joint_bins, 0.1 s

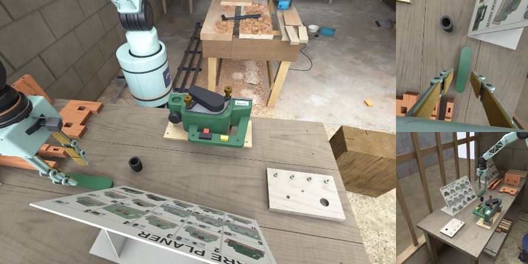R joints 85 38 94 1 48 93, 101 -812 86, 2 0 -100, 2 -100 0, 56. Torso joints 18. Camera 535 -1018 582, -13 62 -77, 99 16 -4

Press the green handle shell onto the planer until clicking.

128 129 128 128 127 128 81 128
